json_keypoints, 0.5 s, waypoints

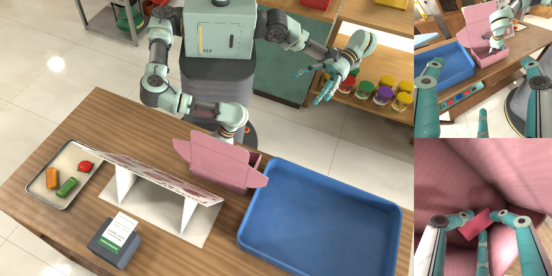R 505 -6 28, 21 -32 -92, -26 -93 26, 35, tips 0 -27 146, 19 11 145, -24 13 146. L 331 346 246, 58 -67 -46, -57 -74 37, 142, tips 0 82 147, 71 -41 147, -71 -41 147. Base. Camera 1125 11 1060, -57 -3 -82, -6 100 0
{"right": {"points": [479.7, 32.5, 139.1, 512.0, 19.8, 20.9, 497.8, -31.7, 35.5], "thumb": [0.0, -27.3, 146.0], "index": [19.5, 10.7, 144.6], "middle": [-24.1, 13.1, 146.1]}, "left": {"points": [262.2, 426.7, 301.9, 285.3, 286.1, 275.9, 377.2, 405.7, 216.5], "thumb": [0.0, 82.0, 146.6], "index": [71.1, -41.0, 146.5], "middle": [-71.1, -41.0, 146.5]}, "base": [0.0, 0.0, 0.000]}

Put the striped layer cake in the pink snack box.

{"right": {"points": [479.6, 30.5, 138.6, 509.8, 10.8, 22.4, 499.5, -26.7, 33.1], "thumb": [0.0, -23.9, 145.0], "index": [19.4, 10.6, 144.7], "middle": [-21.0, 9.0, 144.6]}, "left": {"points": [262.3, 426.5, 302.1, 285.3, 286.0, 275.9, 377.3, 405.6, 216.6]}, "base": [0.1, -0.1, 0.000]}
